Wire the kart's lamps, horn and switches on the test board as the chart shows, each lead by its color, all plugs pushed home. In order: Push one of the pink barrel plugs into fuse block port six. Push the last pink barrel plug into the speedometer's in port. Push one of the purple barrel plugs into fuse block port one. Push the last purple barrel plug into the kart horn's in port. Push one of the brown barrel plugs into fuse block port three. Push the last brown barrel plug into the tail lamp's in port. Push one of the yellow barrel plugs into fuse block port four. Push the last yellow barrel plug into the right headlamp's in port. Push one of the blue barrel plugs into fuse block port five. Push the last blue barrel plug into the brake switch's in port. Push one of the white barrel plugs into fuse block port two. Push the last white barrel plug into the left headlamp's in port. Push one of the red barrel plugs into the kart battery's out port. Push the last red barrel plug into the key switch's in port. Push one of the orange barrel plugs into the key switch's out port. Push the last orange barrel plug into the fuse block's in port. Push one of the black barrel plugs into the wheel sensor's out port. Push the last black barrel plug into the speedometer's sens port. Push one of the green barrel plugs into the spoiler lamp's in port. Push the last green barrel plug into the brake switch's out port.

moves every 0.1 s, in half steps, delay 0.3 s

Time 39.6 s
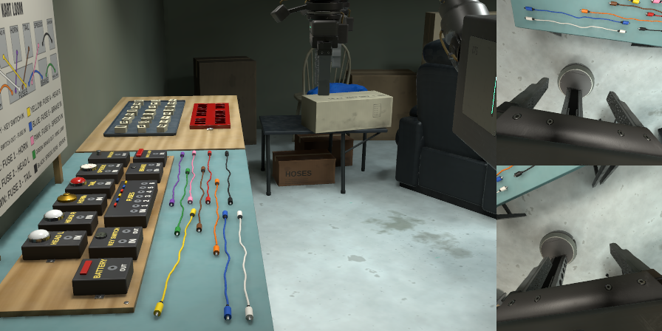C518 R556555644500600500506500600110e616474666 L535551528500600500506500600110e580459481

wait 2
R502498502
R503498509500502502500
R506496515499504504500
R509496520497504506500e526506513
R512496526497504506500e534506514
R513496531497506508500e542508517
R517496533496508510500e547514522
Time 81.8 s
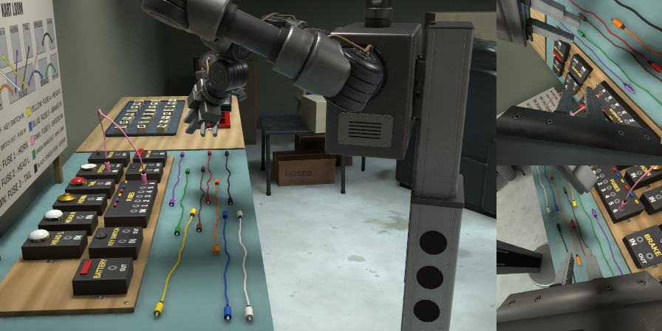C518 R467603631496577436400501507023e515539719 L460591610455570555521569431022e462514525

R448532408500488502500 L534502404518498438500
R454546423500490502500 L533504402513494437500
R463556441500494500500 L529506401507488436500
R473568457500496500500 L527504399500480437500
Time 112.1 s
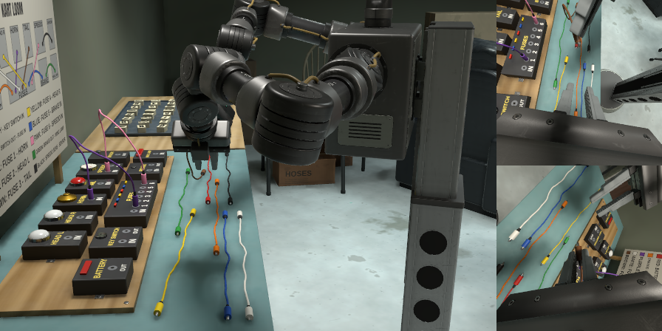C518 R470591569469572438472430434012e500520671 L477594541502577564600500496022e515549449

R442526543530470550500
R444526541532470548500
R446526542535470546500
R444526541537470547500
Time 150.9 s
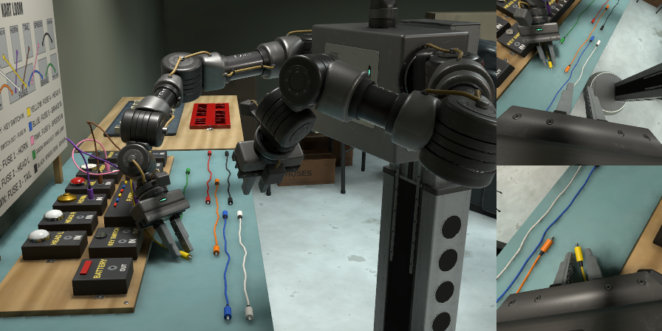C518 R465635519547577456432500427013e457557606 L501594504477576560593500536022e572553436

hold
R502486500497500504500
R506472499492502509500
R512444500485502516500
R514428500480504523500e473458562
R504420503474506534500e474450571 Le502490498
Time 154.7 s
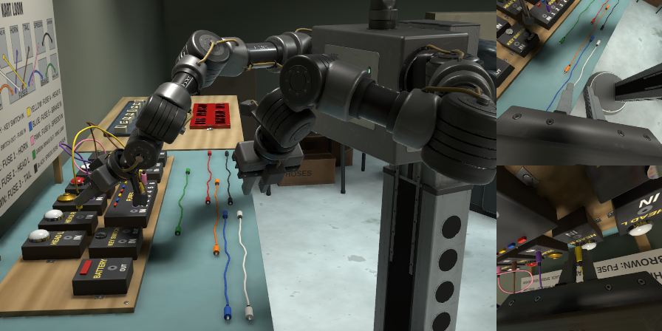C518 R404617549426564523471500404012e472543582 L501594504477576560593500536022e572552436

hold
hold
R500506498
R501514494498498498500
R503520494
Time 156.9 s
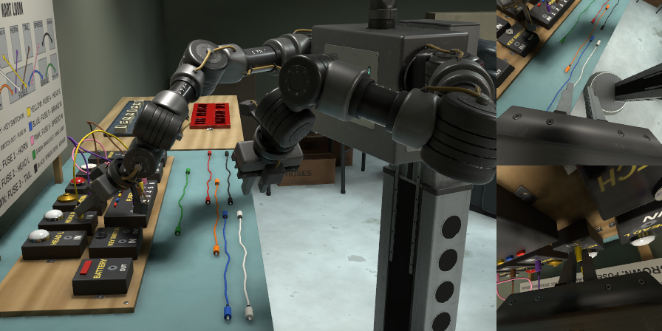C518 R404622548427564522471500404012e472548583 L501594504477576560593500536022e572552436

R500498500500500500507
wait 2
R504496499
R509490497
R521478493
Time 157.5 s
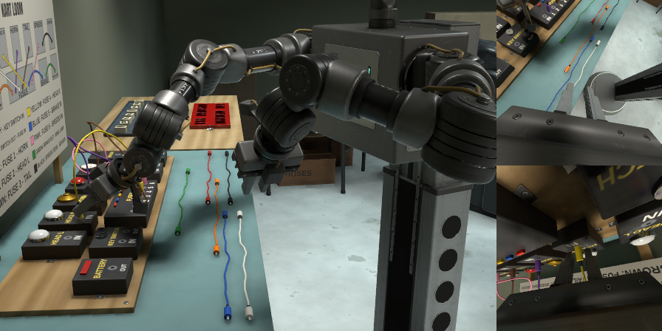C518 R404622548427564522471500404019e472548583 L501594504477576560593500536022e572551436

R536464490
R551446484498500500504
R564434480496500501500e513436496
R577426476494498501500e527416484
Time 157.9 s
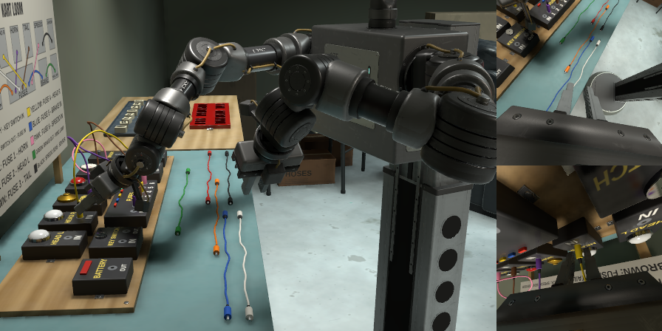C518 R407619547427565522471500404019e472544582 L501594504477576560593500536022e572551436

R586422474494498501500e544402479
R589420476494498501500e552400478 L499502506
R591420477494498501500e558404483 L497504518500502500500
R588428484488496500500e549404498 L489510541500506500500
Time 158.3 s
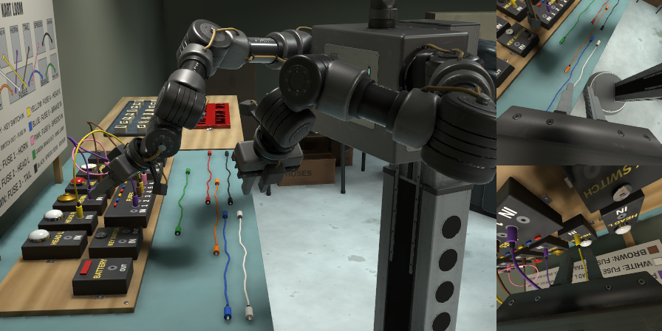C518 R418608544426565519472497404023e474535581 L501594504477576560593500536022e572551436

R581442499478494498500e535400520 L481518568500510500500
R573464524464490498500e512398551 L474524593500512500500
R565484549452486494500e483412578 L470526608498514500500
R564498566443482488500 L469528614498516500500
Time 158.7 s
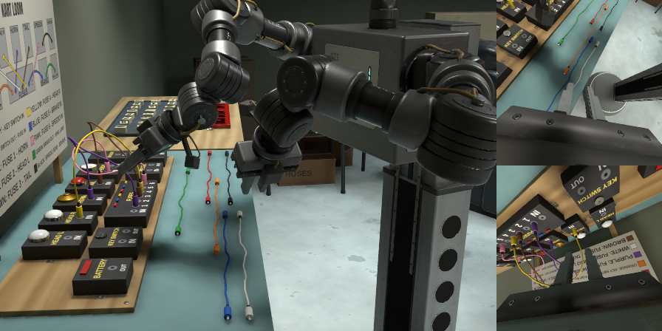C518 R437592539425565512475490404023e486511580 L500595509478576561594500534022e567553438

R563504571440482482500 L469528614500516500500
R561508573442482474500 L469528612500516500500
R558506577445484466500 L469528614500516500500
R549508581450484459500e410512686 L470530608500516500500
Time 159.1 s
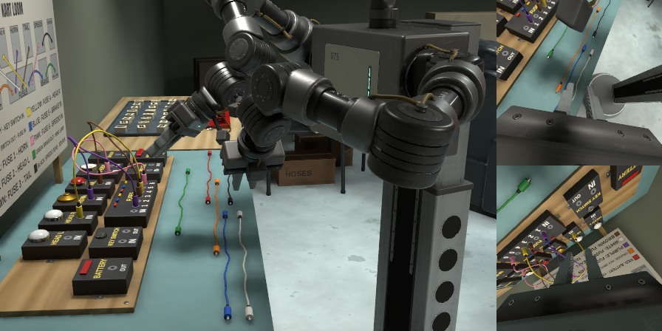C518 R450589547427567484484460410023e480497597 L495600530485577562597500525022e548557447

R536508587457486454500e415530729 L473532603500514500500
R525508591462488451500e433552767 L475536591500512502500
R519506592468492448500e470556777 L479546576500508502500
R521504593471492444500e507568771 L484558560500506500500
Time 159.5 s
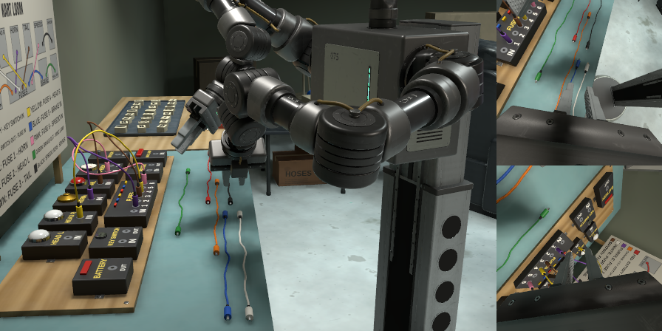C518 R461590562446569452481435427023e464498630 L489606551492577564599499514022e531561461

R521500593476494439500e532598757 L490566545500504500500
R523502595480498436500e547630727 L492562533500504502500
R520504601489504433500e562622687 L494546521
R517508606497510435500e571600644 L496530512
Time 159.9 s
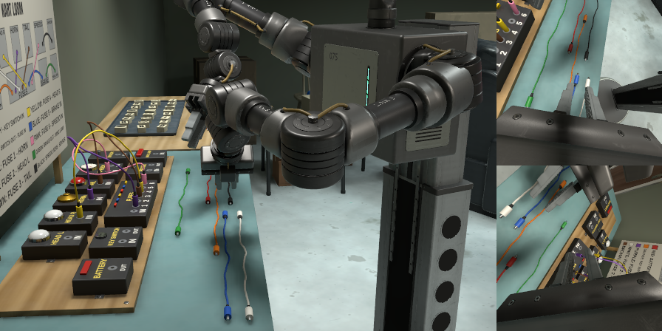C518 R465591580473571436461431439023e463511680 L485616565495577564600499508022e523568472

R517506606504516438500e573574612 L499512504502500500500
R515506606508526439500e572564591
R513506606512534443500
R509508605513540447500
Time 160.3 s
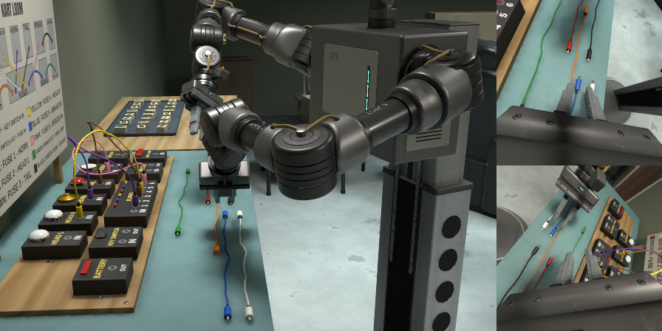C518 R468592599500573431433449446023e476530710 L484624569496577564600500507022e522572475

R507508603514544456500
R506506596513546462500 L500500500
R506504576511538471500
R504504551510528479500
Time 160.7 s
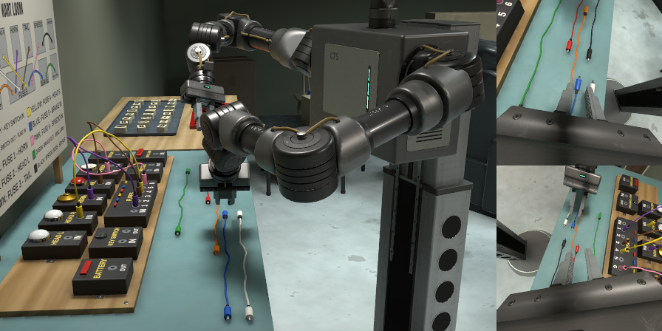C518 R471593619512574434410480462023e490541724 L484624569496576564600500506022e523572475

R500504526
hold
hold
hold
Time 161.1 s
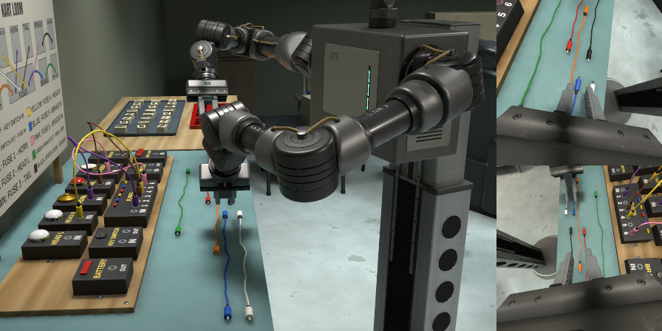C518 R472594632510577436401499484023e499548729 L484624569496576564600500506022e523572475

L501508508500500500497
L499518516
L498534522498500500500
L499540520
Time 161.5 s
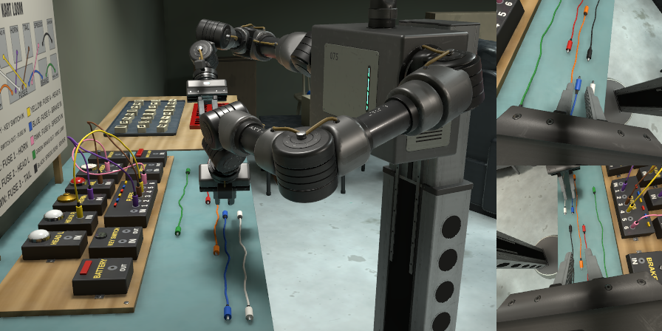C518 R472594633510577437401500484023e498548729 L484624569496576564600500507022e523573475

L499538516
L503528509
L506516503
L512508500
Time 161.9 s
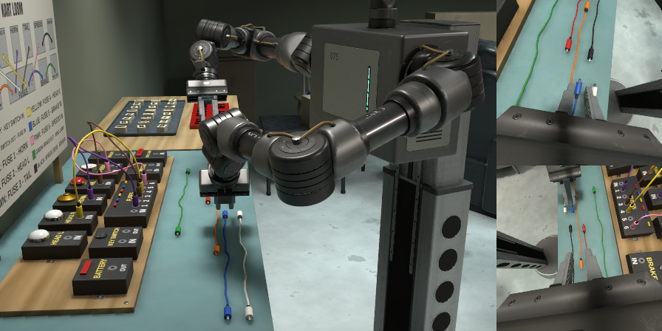C518 R471594633510577437401500484023e498548729 L484631573496577564600500506019e521577479

L510506500
L506508501
hold
L500502500
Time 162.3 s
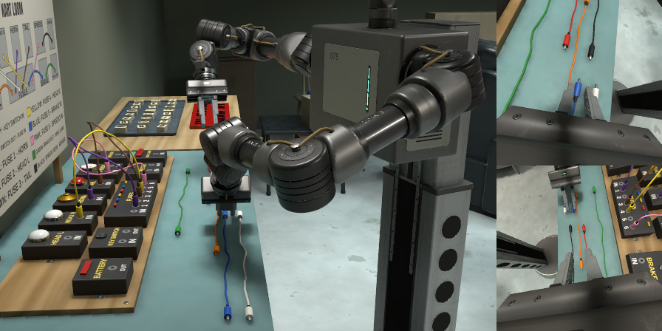C518 R471594633510577437401500484023e498548729 L485634574496577564600500506019e522579479

hold
L500500498500500500480
hold
hold
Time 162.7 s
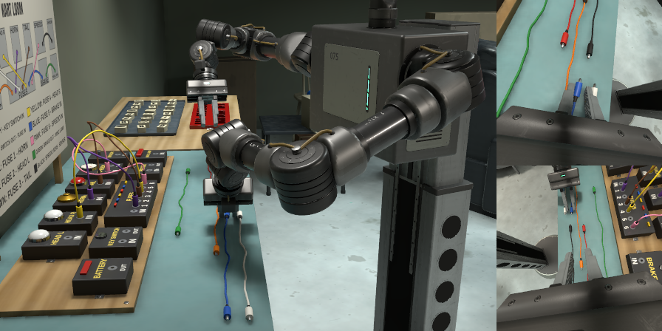C518 R471594633510577437401500484023e498548729 L486635574496577564600500506019e522579479

L500500500
hold
hold
L500486500499504504500
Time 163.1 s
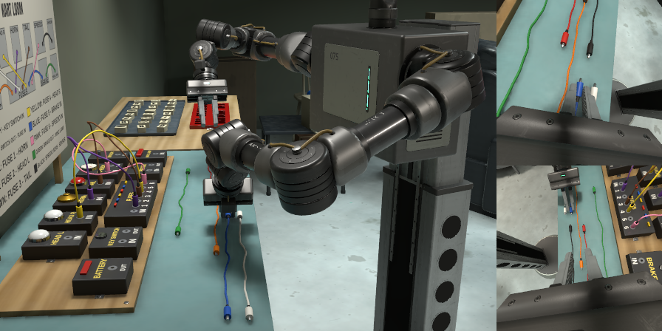C518 R471594633510577437401500484023e498548729 L486635574496577564600500506011e522579479

L498470500500508510500
L496444501499514518500
L493428503499518528500
L483426507498526538500
L474442512496530546500
L463460516494534550500
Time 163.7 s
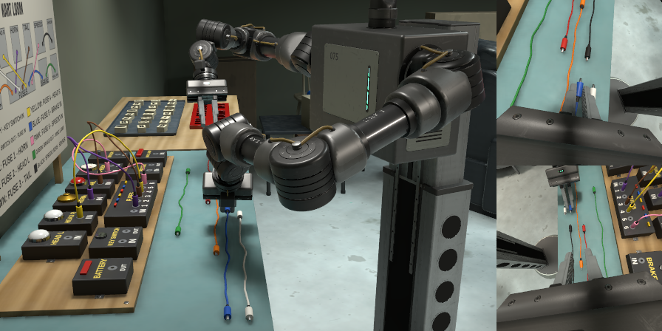C518 R471594633510577437401500484023e498548729 L485628574494577564600508500011e521574477

L459472517491534553500e486472510
L457480517487536555500
L457482517485534554500
L455482517483534556500
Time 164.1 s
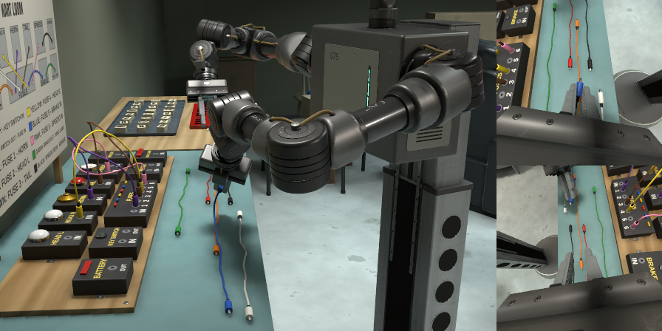C518 R471594633510577437401500484023e498548729 L480617576483575564591537480011e519568478

L455482517481534554500
L455480517479534553500
L457480517477532551500
L457480517473532552500
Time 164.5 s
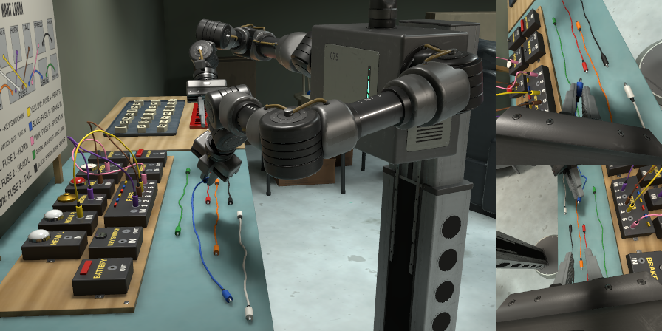C518 R472594633510577437401500484023e498548729 L471614580471573562564563456011e516563481

L457482515471532552500
L457480517467530549500e481462531
L457482515466530547500e481460529
L457478515464530547500e482454535
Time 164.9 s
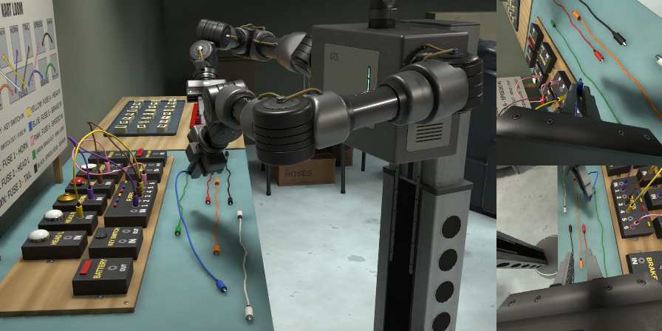C518 R471594633510577437401500484023e498548729 L462610583459570558528570434011e513558486

Re502504500 L457480515462530546500
L457480515460528544500
L457486515459528542500
L450486520457526539500
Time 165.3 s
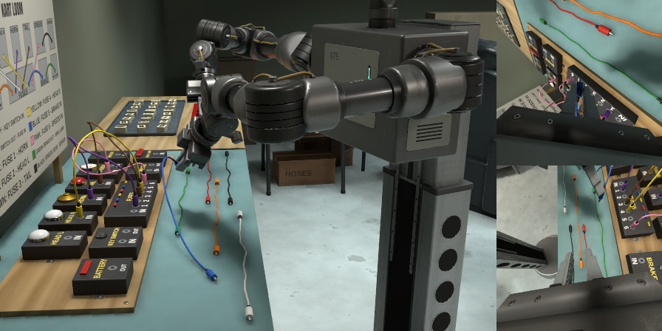C518 R471594633510577437401500484023e498547729 L454607586448568552492556418011e509550493

L443500523457526537500
R502500500 L438520528460522532500
L436538530467518525500
L445550527479510517500e487518565
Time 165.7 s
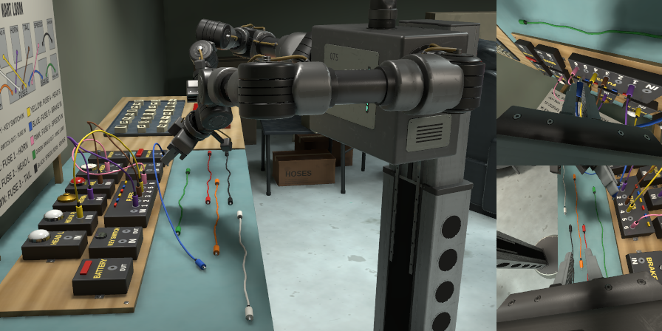C518 R471594633510577437401500484023e498548729 L445604590438566543464526410011e506544503

L458554519488506510500e490526549
L474544512e493528529
L487534508
L495518503
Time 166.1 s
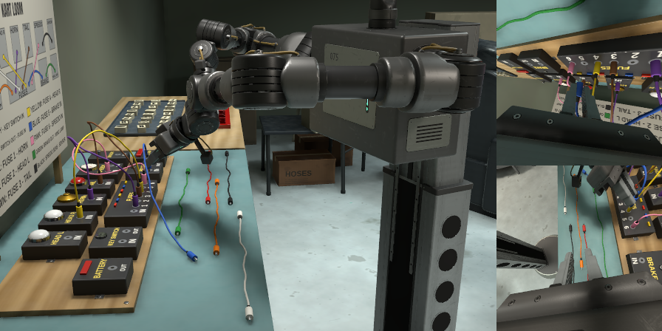C518 R472594633510577437401500484023e498548729 L433611596433564538452502412011e504546515

hold
hold
hold
hold
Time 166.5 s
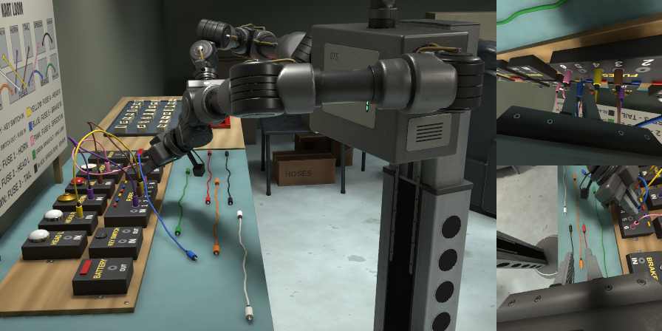C518 R472594633510577437401500484023e498548729 L430617597432563537452500413011e503550518

hold
hold
hold
hold
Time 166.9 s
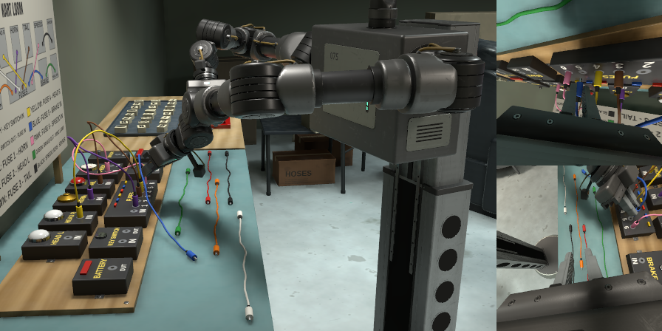C518 R472594633510577437401500484023e499548729 L431617597432563537452500412011e503550518

L500508498
L498516498498500498500
L498522498
L500520500
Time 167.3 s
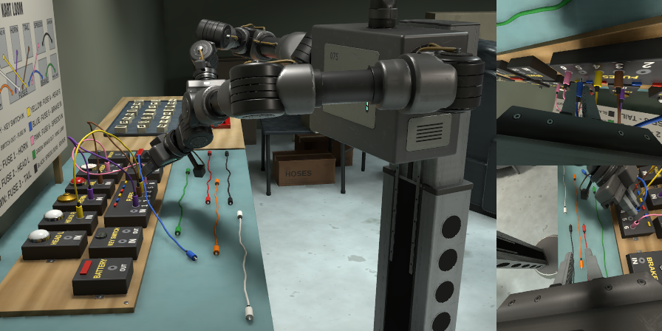C518 R472594633510577437401500484023e499548729 L431617597432563537452500412011e503550518

L502520498
L500522498
L500528498
L500532498
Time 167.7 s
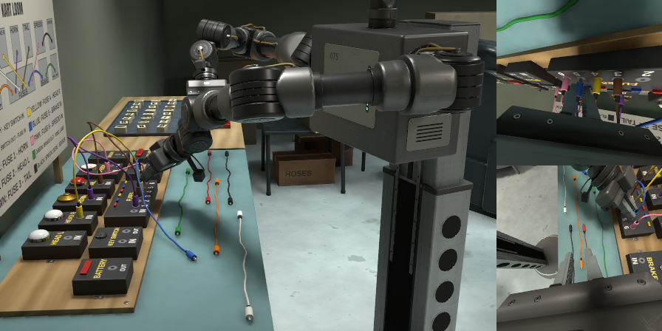C518 R472594633510577437401500484023e498548729 L430621597433564537452500412011e503553518

L500530498
L500522498
hold
hold
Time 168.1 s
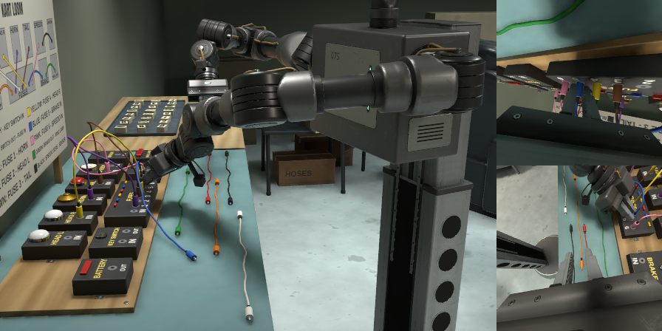C518 R472594633510577437401499484023e499548729 L430623597431562538452500412011e504555518

L500524498
L500526498
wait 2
L500512498
L500502498
L500500498
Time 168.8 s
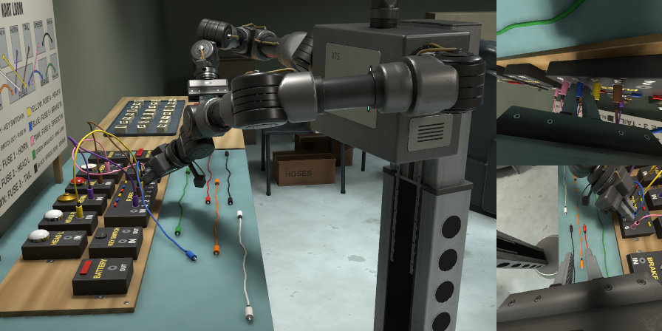C518 R472594633510577437401499484023e499548729 L431623597431562538452500412011e504555518

L500498498
hold
hold
hold
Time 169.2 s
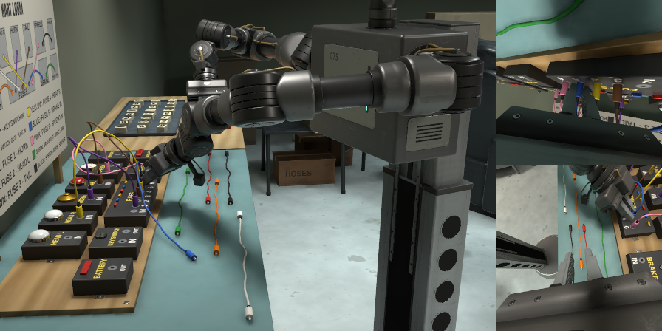C518 R471594633510577437401500484023e499548729 L430623597433564537452500412011e503554518

L500500498500500500510
L500500498500500500507
hold
hold
L504496499
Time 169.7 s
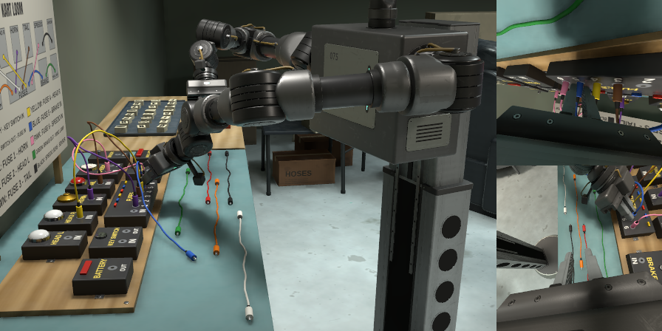C518 R472594633510577437401500484023e498548729 L430623597433564537451500413014e503554518

L509490495
L520480489
L536466482502498498500
L551454472507494495504
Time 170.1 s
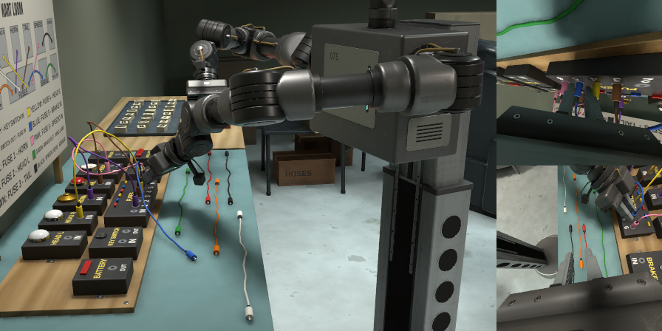C518 R472594633510577437401500484023e498548729 L431622597433564537452500412018e504553517

L561442466513490492500
L564444460521486485500
L560450455530480479500
L555466452537474472500e525492425
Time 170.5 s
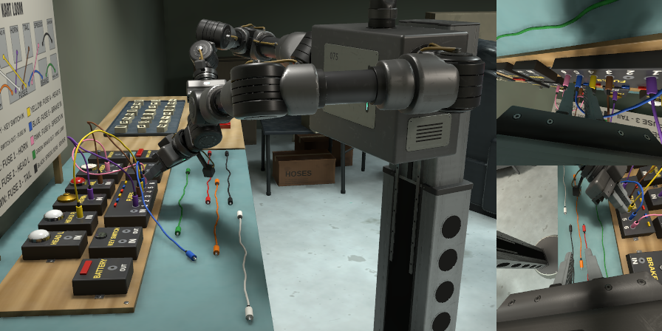C518 R472594633510577437401500484023e499548729 L440614592433565537455505411022e505548508

L547478449542470468500
R499500494 L541486448542468465500
R499502482500498500500 L540490446543466463500
R497506457500494500500 L539490448541466462500
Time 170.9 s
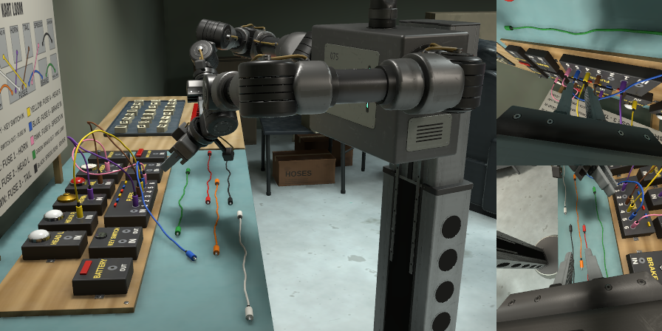C518 R472594633510577437401500484023e499548729 L450606583438566542472531409022e509546494

R494510428500490500500 L540488446541466462500
R494514404500486500500e412428431 L540490446539466462500
R492516389500484500500 L538490445537466460500
R491516383500484500500 L539490448535466459500
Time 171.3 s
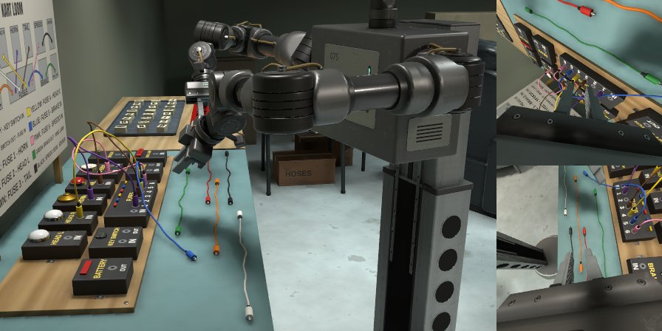C518 R471595626512577437402500481023e492543725 L458604573444568547503559419022e515549480

R494518381498484500500 L539488448535466459500
R492516381498484500500 L541488448533464459500e544498444
R492516381498484500500 L540488446532464457500
R492514381500484502500 L539488448530464456500
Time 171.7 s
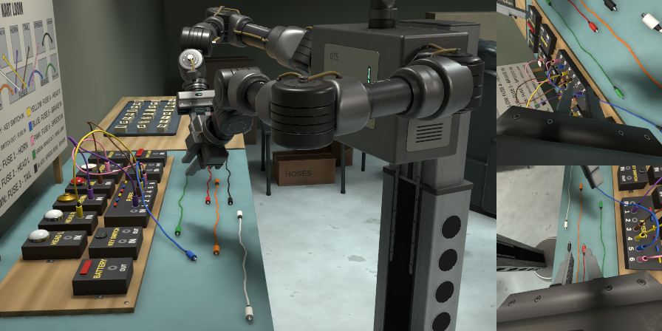C518 R469598604519577439405500470023e472530706 L465602562452570552538571440022e523551469

R492518379500484502500 L540490446530462456500
R490516381498484500500e453496370 L540488446528462456500
R492516381498484500500 L540488446526462456500
R492516381498484500500 L539486448524462453500
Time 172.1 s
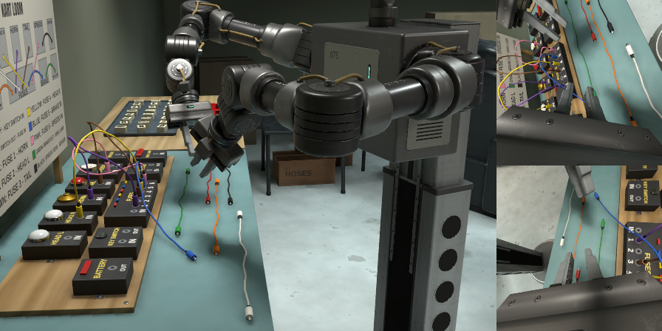C518 R467602581526577442409500459023e457527681 L473599552459572556569564468022e532551459

R492516381500484502500 L539486448524462453500
R490516381500484502500 L540488446522460453500
R489516383500484500500e495512371 L540490446520460455500e548486468
R493522387498486500500e503518375 L539488448518462454500
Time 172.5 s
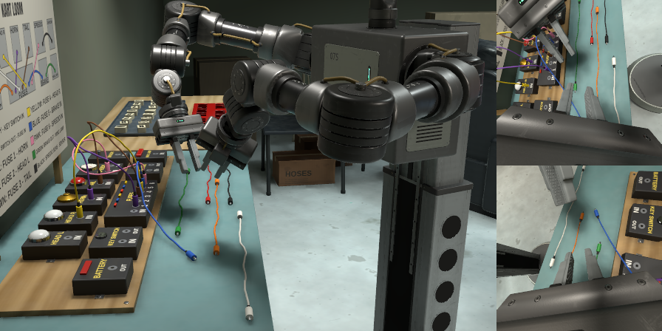C518 R466605558533577445414500449023e451528656 L480597541466574558590543498022e540550452

R493532397498488500500 L537488451517464458500
R494542416500490502500 L531492461512470464500
R493550436500494502500 L521494473508478475500
R493548456 L511496486505488485500
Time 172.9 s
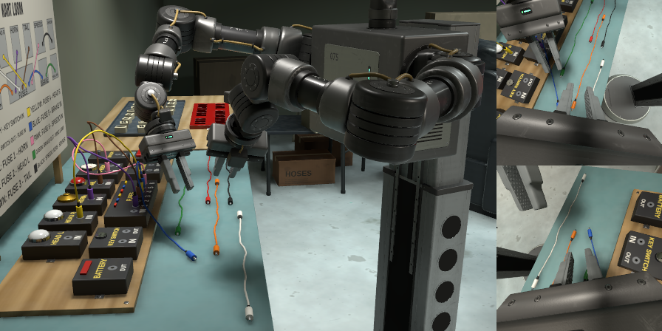C518 R464609536538577448419500441023e451532632 L488595531473576560596513526022e549547446

R496540473498498500500 L505498495
R498522486
hold
hold
